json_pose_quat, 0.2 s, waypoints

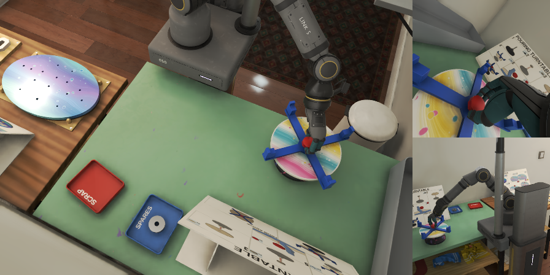R 278 477 113, -1 -1 -100, 91 41 -1, 28, tips 14 19 104, 18 59 105, 3 59 105. Base. Camera 759 361 851, -44 -18 -88, -42 91 3
{"arm": {"position": [0.278, 0.477, 0.113], "rotation": [0.000, -0.543, -0.840, 0.004], "gripper": 0.028, "thumb": [0.014, 0.019, 0.104], "index": [0.018, 0.059, 0.105], "middle": [0.003, 0.059, 0.105]}, "base": [0.000, 0.000, 0.000]}

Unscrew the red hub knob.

{"arm": {"position": [0.278, 0.476, 0.112], "rotation": [-0.001, -0.311, -0.950, 0.005], "gripper": 0.013, "thumb": [0.014, 0.043, 0.096], "index": [0.017, 0.042, 0.100], "middle": [0.004, 0.053, 0.103]}}
